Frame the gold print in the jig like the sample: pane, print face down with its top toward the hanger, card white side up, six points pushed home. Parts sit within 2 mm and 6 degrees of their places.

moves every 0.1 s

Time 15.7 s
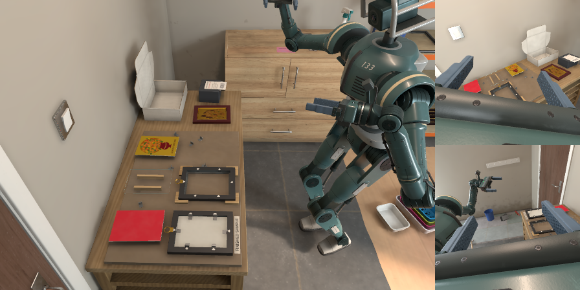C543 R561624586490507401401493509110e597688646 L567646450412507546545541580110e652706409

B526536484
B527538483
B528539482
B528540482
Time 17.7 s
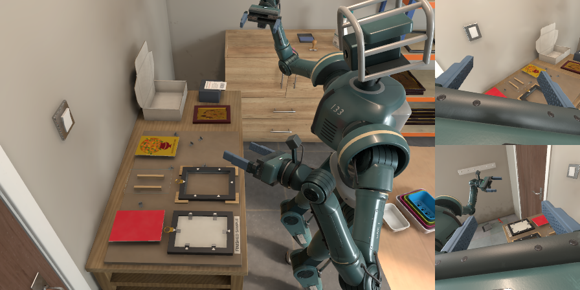C543 R533624536470507405405493529110e580688588 L511646401423507563560541569110e587706344

hold
hold
hold
hold
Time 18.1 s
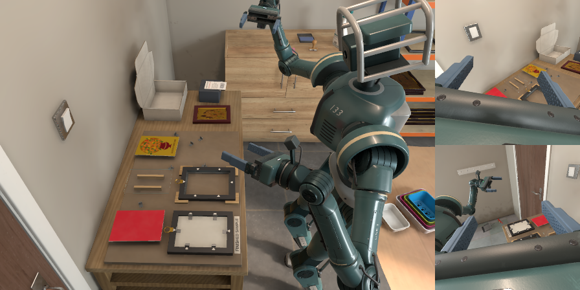C543 R533624535470507405405493530110e580688587 L510646401423507563560541569110e586706343

hold
hold
hold
R499500500499500499460 L497505505495503503460
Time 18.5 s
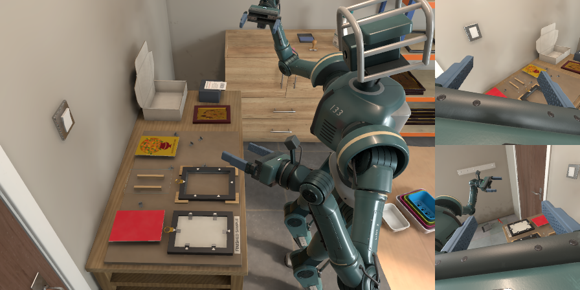C543 R533624535470507405405493530110e580688587 L510646401423507563560541568110e586706343

R498500500499500498460 L494511510488507507460
R496501499498500496460 L488520518479513513460
R495501499496500494460 L484528524471519517460
R491503499492500489460 L482533528466522520460e479493502
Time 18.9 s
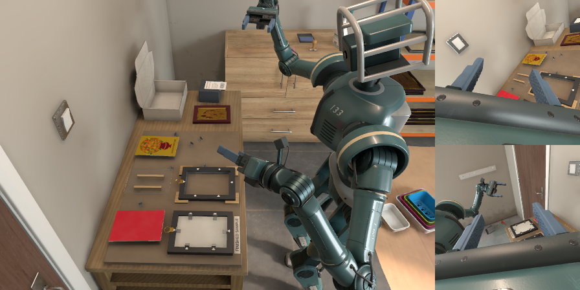C543 R531624535470505405405501530078e580688587 L505655409436516575560571537074e583705343

R486504498489500484466 L481535528465523521500e473491505
R480506497484500477500 L481536528464523522500e469490508
R475507496480500471500 L480537527464523522500
R471509496477499467500 L481536525465522521500
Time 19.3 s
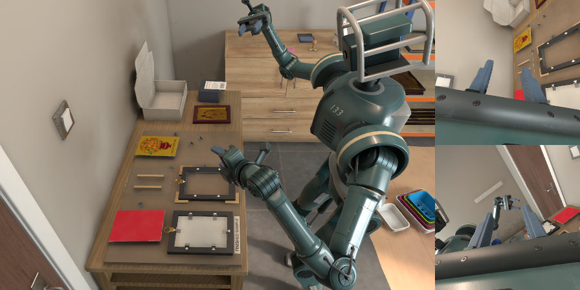C543 R523627533470492405412541524048e581692586 L497670421453539579537590477048e571701346

R469510496476499466500 L482534523467521520500
R469511497476499466500 L484530519472518517500
R469513498476498466500 L486527517475516515500
R468514498475498466500 L484529518473517517500
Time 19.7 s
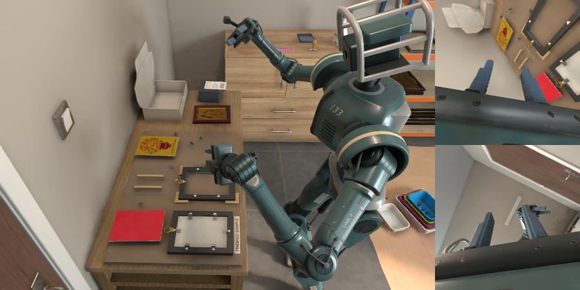C543 R510632532464475410443582500048e583697584 L490683429461559571504578437048e559697352

R467515499475498466500 L480534521468520520500
R467517499474498467500 L478537522465522521500
R468519500473498467500 L478536521465522521500
R468521501474499468500 L480531518470519518500
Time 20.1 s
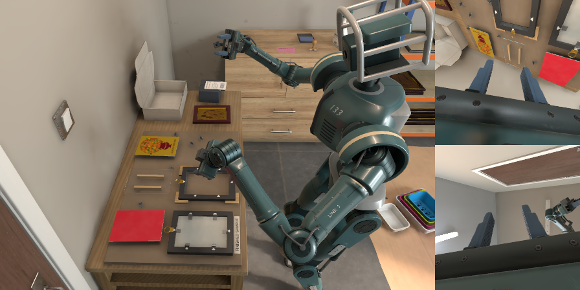C543 R496639532452463421487593465048e585700583 L481698438459577549463536414048e548693360

R469521501474499470500 L483527516474517516500e484498521
R472520502475499473500 L482527516474517516500
R475519502478499477500 L480530519471519518500
R482515502484500483500 L477533521467521520500e482487521
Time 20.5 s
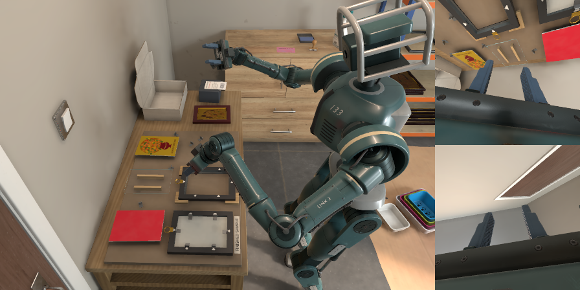C543 R485647532438459433519575436048e585702582 L473710445450582529438490422048e541692369

R489510501490500489500 L475534523465522522500e479475520
R494505500494500494500 L474534523465523522500e478467523
R496502501497500497500 L474535523465523522500e478466530
R498502500499500498500 L475534524466522521500e480469538
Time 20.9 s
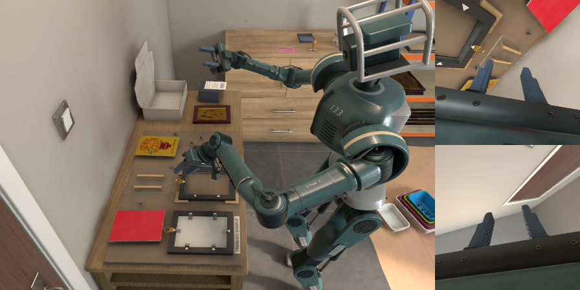C543 R483650533435459437525567430048e585703582 L462724454431572508430438464048e533680380

L477532523468521520500e483476544
L482523518475516515500e489484538
L489515511484511510500e494490525
L495507506493505505500
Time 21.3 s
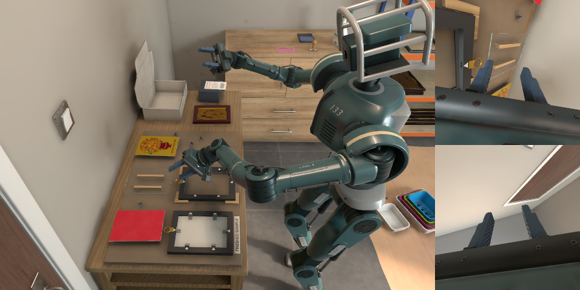C543 R483650533434459437525567430048e586702582 L456733461419559503441419501048e528673394

hold
L500501501500500500500
hold
R500500501499500500500 L500502500
R497503501497501498500 L497507500e499498506
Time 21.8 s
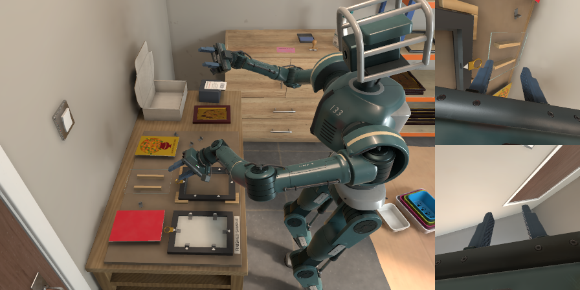C543 R483650533434459437525567430048e586703582 L455733461419558502442419502048e527673396

R493508502494501494500 L492514500e499496510
R487515504488501488500 L485522499500500499500e498498519
R481522507482502483500 L482528499e499502523
R473533507473504476500 L481524499499499500500e500503526
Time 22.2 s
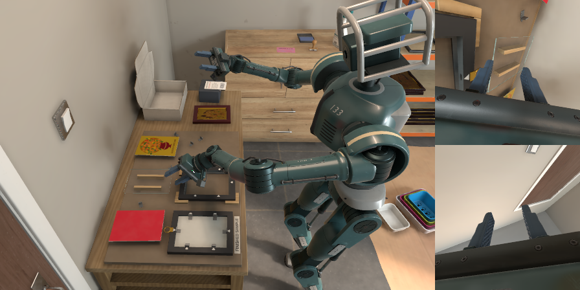C543 R478655534427460445533550420048e586704581 L450742461419559502441419502048e527672403

R468543507466505471500 L484518500e501505522
R469549505462507469500 L486512501500500500500e501505518
R472551503461509469500 L489509500e501506512
R476553498460511470500 L492504500e501503508
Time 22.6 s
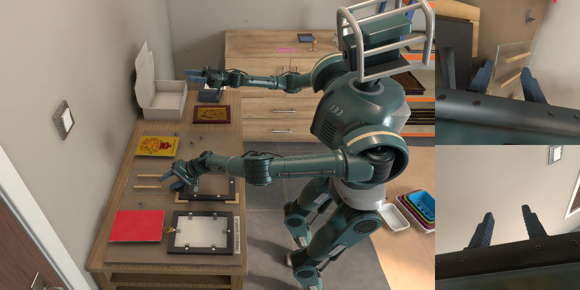C543 R465674536408473471533489406048e584708577 L444748461419559502441419502048e527674410

R479554495460512470500e486520476 L495501500500500500487
R484556490461513471500e485522470 L499497500500500502500
R487556488461514471500 L502495500500500504482
R491559484461515472500 L503491500500500507500
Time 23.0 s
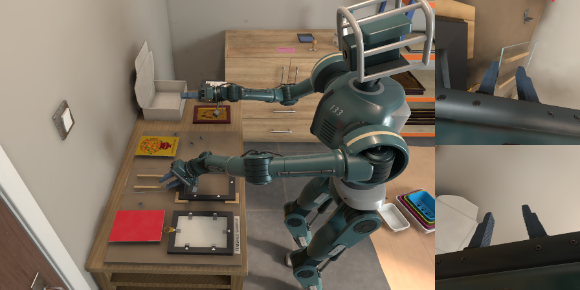C543 R458697533400505496500431427048e578718564 L443747461418557502443418502026e527674411

R494561481461516472500 L503487500501500510488
R497566478461517472500e485521447 L501484500501500512500
R500563477463518474500e487515450 L499484499500500512484
R502551480471516479500e490510460 L498487500500500511500e500495505
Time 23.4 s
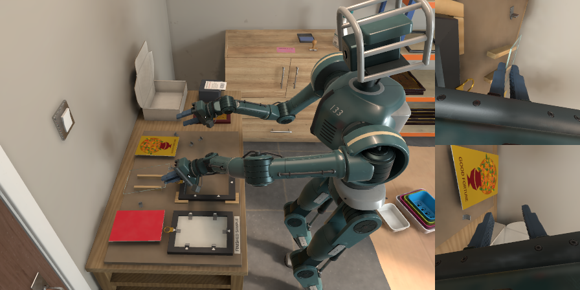C543 R457723524410544505456413479048e572727543 L444741461410544502457410501005e527673409

R503536486480512485500 L497489500500500509500e500490509
R503522492488507491500 L498493501500500505500e499494510
R502513495493504495500 L499496500500500503500e500495505
L499498500e500498503
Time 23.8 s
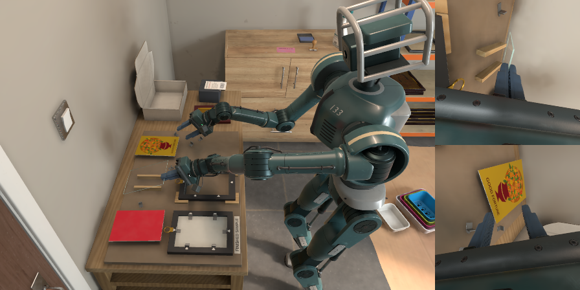C543 R458735519419559505442419503048e570728535 L443738461406535502465406501001e527671412

Le500500500
hold
R500500500500500500500
L501498499
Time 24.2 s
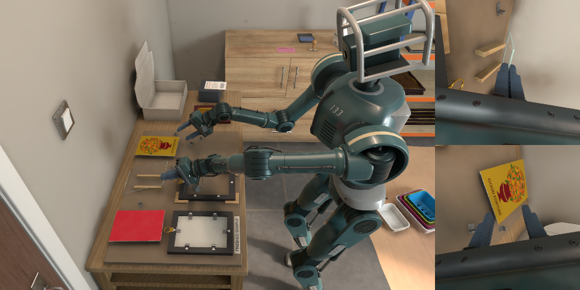C543 R458735519419559505441419504048e570729534 L443738461406535502465406501001e527671412

L503491499500500501500
L507481500500500503500e498483499
L520472500500500505500e498470496
L534468500500500505500e499465494
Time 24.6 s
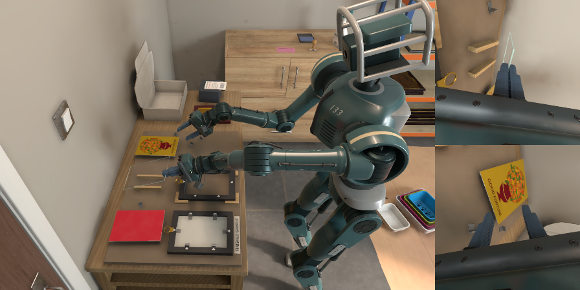C543 R458735519419559505441419504048e570728534 L446731461405531502469405502001e526664411

L547476498500500504500e501467491
L554486497e501478493
L559495497500500499500
L559498498500500498500
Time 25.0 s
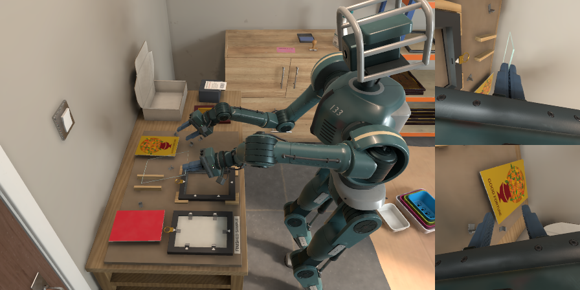C543 R458735519419559505441419504048e570728534 L468724460404529503471404502001e527653407

L559504498500500497500
L559507498500500496500
L558509498500500495500e499506503
L555510498500500495500e499512505
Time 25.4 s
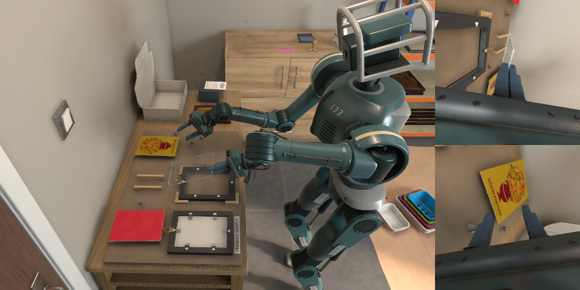C543 R458735519419559505441419504048e570728534 L492726459406534503466406502001e527652408

L543510498500500496500
L530507500500500497500
L515503500
hold
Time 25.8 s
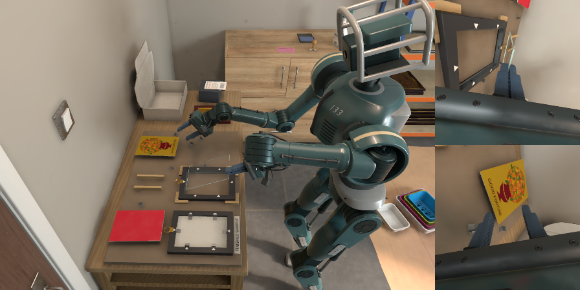C543 R458735519419559505441419504048e570728534 L505729458408538503462407502001e527656410

hold
hold
L499505502503497500500
L499510503506494500500
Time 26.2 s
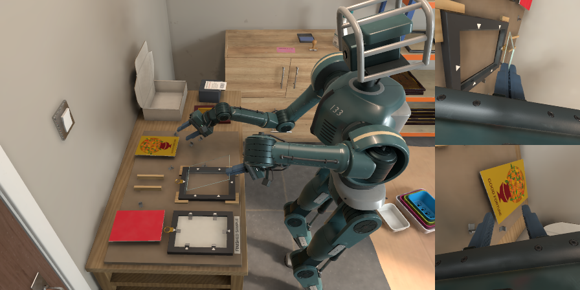C543 R458735519419559505441419504048e570728534 L505730458408538502462408499001e527657411

L498514502507494500500
L499514500507496500500
L499512499
L499509500
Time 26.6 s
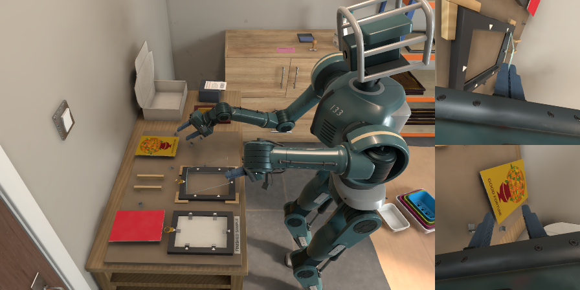C543 R458735519419559505441419504048e570728534 L505735458407537500463408490001e527663411

L500506499
L500504498499500499500
L499503497496501499500
L499504498494502499513
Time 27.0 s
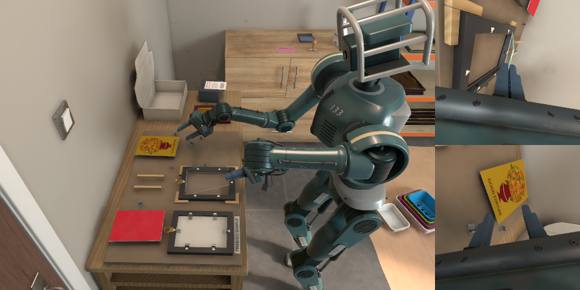C543 R458735519419559505441419504048e570728534 L504737458407537499463407494001e527664412

L499504499494503499500
L499502501495502499500
L496499501497503499500
L493497501499505497500
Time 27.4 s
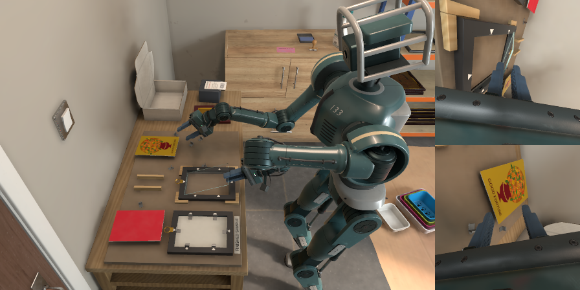C543 R458735519419559505441419504048e570728534 L503737458408538501462408501014e527663414

L492500500500504495500e499490488
L494504500500501493506e499495488
L498509500499500489500
L501511500499500485504
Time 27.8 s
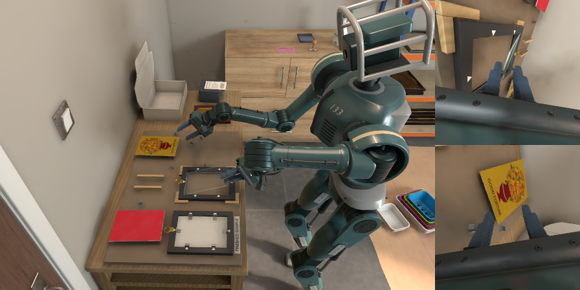C543 R458735519419559505441419504048e570728534 L502740458413550503450413503022e526659409

L503514500499500484500
L503516500500500484500
L503515500500500485500
L503511500500500487500
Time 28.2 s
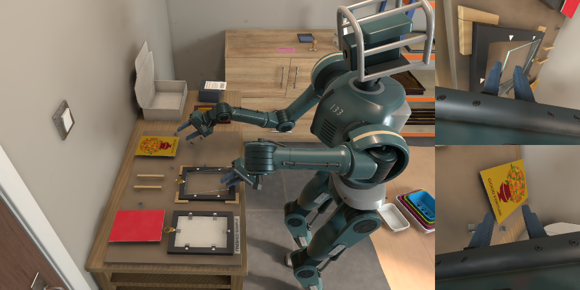C543 R458735519419559505441419504048e570728534 L503746458426568503432426503022e526657405

L505505500500500492500
L507499500500500497503
L509494500
L510490500
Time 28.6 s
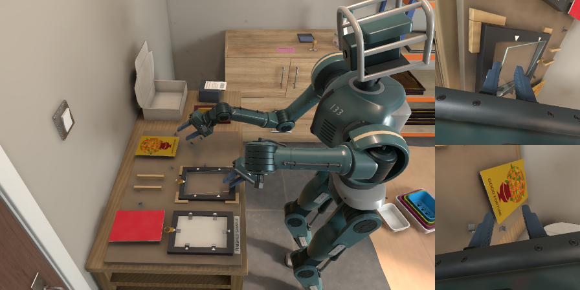C543 R458735519419559505441419504048e570728534 L506745458430571502429430503025e526656403

L514486499
L516484499
L511488499
L504495500
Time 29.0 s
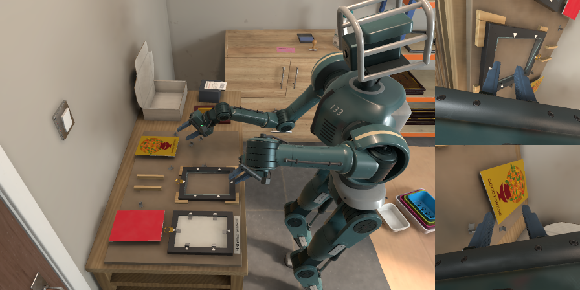C543 R458735519419559505441419504048e570728534 L511739458430571503429429503025e527652403

hold
hold
hold
L492502497500500499500
L482504493500500497500
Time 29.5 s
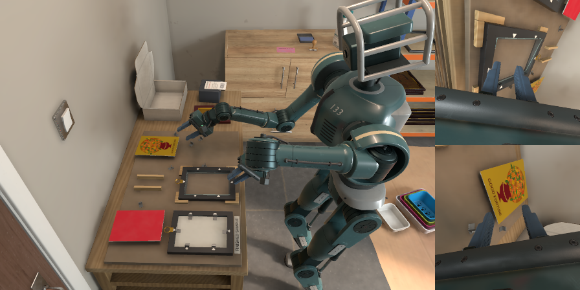C543 R458735519419559505441419504048e570728534 L509740457430572502428430503025e527652403

L469506487499500495500e502496478
L460507483499500493500
L454508480500500492500
L453508481500500492500
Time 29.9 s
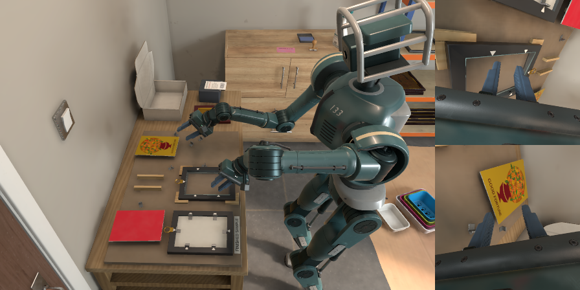C543 R458735519419559505441419504048e570729534 L492743450438578502422438503025e528650394

L460509483500500493500
L469509487500500495500
L483510493
L494510497500500499500
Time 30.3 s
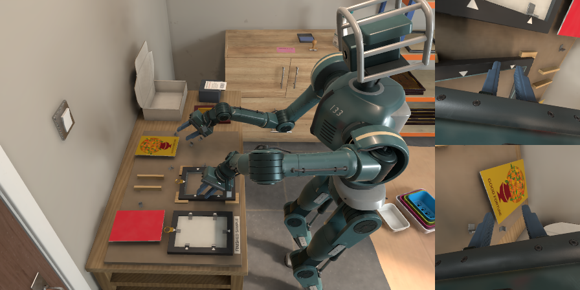C543 R458735519419559505441419504048e570729534 L481747446443582502418443503025e528651391

L500507500
L500503500
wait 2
L500503502
L500502503
